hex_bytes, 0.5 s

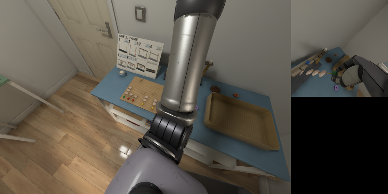R 287 348 536, 9 98 16, 97 -5 -23, 4, tips 13 28 105, 13 52 106, 5 37 58, -8 35 51. Base. Head -55 58. Camera 1491, 0 85 53, 100 0 0

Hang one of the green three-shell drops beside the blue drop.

7C97FA949800800800FFF800800800800800800800800800800800800800800800800800
